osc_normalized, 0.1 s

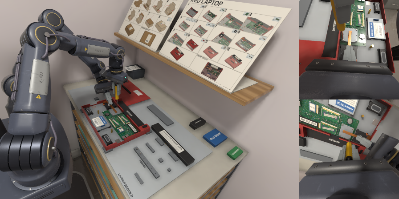R 471 71 139, 0 0 -100, -44 90 0, 16. L 449 113 49, 0 -71 -70, -100 -1 0, 0. Base. Camera 134 -632 620, 53 64 -55, 81 -58 10

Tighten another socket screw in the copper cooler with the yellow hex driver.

[0.005, -0.001, 0.013, -0.008, 0.001, 0.187, 1.00, 0.000, 0.000, 0.000, 0.000, 0.000, 0.000, 1.00, 0.000, 0.000, 0.000]
